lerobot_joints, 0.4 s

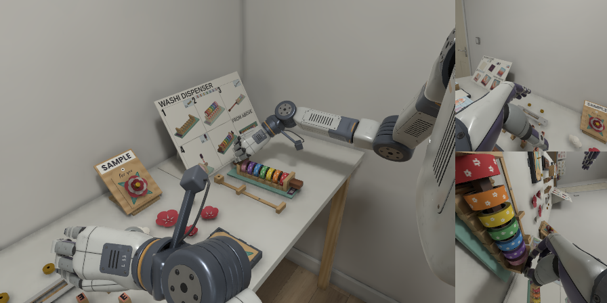R joints 10 36 5 76 81 -58 -119, 588 -425 55, 68 -13 -73, 19 98 0, 3, tips 16 32 124, 16 58 126, 6 43 70, -10 41 62, -22 39 56. L joints 2 23 -14 132 -4 -58 77, 540 170 254, 61 -50 -61, -77 -57 -30, 96, tips 15 12 123, 21 -106 124, 4 -106 125, -13 -107 122, -28 -104 102. Torso joints 760. Base. Camera 221 396 597, 39 -78 -50, -90 -43 -3
{"right_j1.pos": 9.9, "right_j2.pos": 36.5, "right_j3.pos": 4.7, "right_j4.pos": 76.2, "right_j5.pos": 80.9, "right_j6.pos": -58.4, "right_j7.pos": -119.3, "right_grip.pos": 4, "right_thumb_x.pos": 15.5, "right_thumb_y.pos": 32.1, "right_thumb_z.pos": 124.1, "right_index_x.pos": 16.3, "right_index_y.pos": 57.9, "right_index_z.pos": 126.0, "right_middle_x.pos": 6.1, "right_middle_y.pos": 43.3, "right_middle_z.pos": 70.0, "right_ring_x.pos": -9.6, "right_ring_y.pos": 41.1, "right_ring_z.pos": 61.8, "right_little_x.pos": -21.6, "right_little_y.pos": 39.4, "right_little_z.pos": 56.1, "left_j1.pos": 1.5, "left_j2.pos": 23.4, "left_j3.pos": -14.5, "left_j4.pos": 131.8, "left_j5.pos": -3.6, "left_j6.pos": -58.1, "left_j7.pos": 77.4, "left_grip.pos": 100, "left_thumb_x.pos": 15.1, "left_thumb_y.pos": 12.0, "left_thumb_z.pos": 123.1, "left_index_x.pos": 21.1, "left_index_y.pos": -105.6, "left_index_z.pos": 124.2, "left_middle_x.pos": 4.0, "left_middle_y.pos": -106.2, "left_middle_z.pos": 125.3, "left_ring_x.pos": -12.6, "left_ring_y.pos": -106.9, "left_ring_z.pos": 121.5, "left_little_x.pos": -28.2, "left_little_y.pos": -104.4, "left_little_z.pos": 102.2, "t1.pos": 759.9, "forward.pos": 0.0, "left.pos": 0.0, "turn_left.pos": 0.0}

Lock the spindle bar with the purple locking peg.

{"right_j1.pos": 9.5, "right_j2.pos": 37.4, "right_j3.pos": 5.1, "right_j4.pos": 78.0, "right_j5.pos": 80.8, "right_j6.pos": -59.0, "right_j7.pos": -117.5, "right_grip.pos": 18, "right_thumb_x.pos": 15.3, "right_thumb_y.pos": 20.8, "right_thumb_z.pos": 124.2, "right_index_x.pos": 15.4, "right_index_y.pos": 72.1, "right_index_z.pos": 125.1, "right_middle_x.pos": 6.1, "right_middle_y.pos": 43.3, "right_middle_z.pos": 72.0, "right_ring_x.pos": -9.6, "right_ring_y.pos": 41.1, "right_ring_z.pos": 63.9, "right_little_x.pos": -21.6, "right_little_y.pos": 39.4, "right_little_z.pos": 58.1, "left_j1.pos": 1.5, "left_j2.pos": 23.4, "left_j3.pos": -14.4, "left_j4.pos": 131.8, "left_j5.pos": -3.6, "left_j6.pos": -58.1, "left_j7.pos": 77.4, "left_grip.pos": 100, "left_thumb_x.pos": 15.0, "left_thumb_y.pos": 12.0, "left_thumb_z.pos": 123.1, "left_index_x.pos": 21.1, "left_index_y.pos": -105.6, "left_index_z.pos": 124.2, "left_middle_x.pos": 4.0, "left_middle_y.pos": -106.2, "left_middle_z.pos": 125.3, "left_ring_x.pos": -12.6, "left_ring_y.pos": -106.9, "left_ring_z.pos": 121.5, "left_little_x.pos": -28.2, "left_little_y.pos": -104.4, "left_little_z.pos": 102.2, "t1.pos": 759.9, "forward.pos": 0.0, "left.pos": 0.0, "turn_left.pos": 0.0}
